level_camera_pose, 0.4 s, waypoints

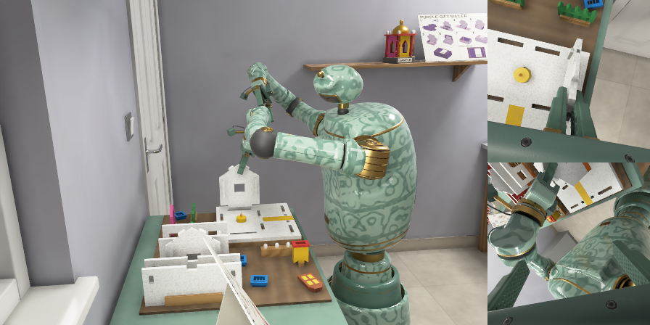R 79 289 1727, 13 66 -74, 37 65 66, 110. L -27 482 1575, -35 94 -4, -7 2 100, 7. Base. Camera 1479, -1 28 96, 100 3 0
R520572682513566426537565566110 L493621644465594496493502600007 B500500500

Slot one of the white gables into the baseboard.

L493626644466594498493499600007
